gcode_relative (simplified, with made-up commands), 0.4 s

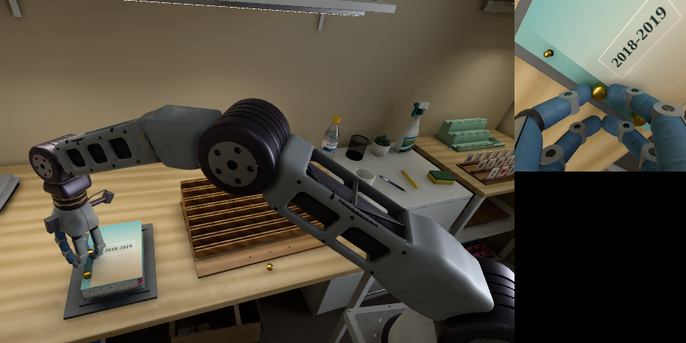R 965 -315 874, 7 10 -99, -76 64 1, 15, tips 19 -16 147, 18 15 147, -18 8 147, -18 -6 147. Base. Camera 693 164 1458, -19 -79 -58, -98 16 10

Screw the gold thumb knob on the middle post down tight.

G91 G1 X1.7 Y-2.4 Z-0.1 A-0.2 B0.0 C-9.5 S0.0
M100 (thumb) 0.1 13.5 -6.1
M100 (index) 0.0 -19.0 -8.5
M100 (middle) 0.0 -15.1 -9.2
M100 (ring) 0.0 16.0 -10.1
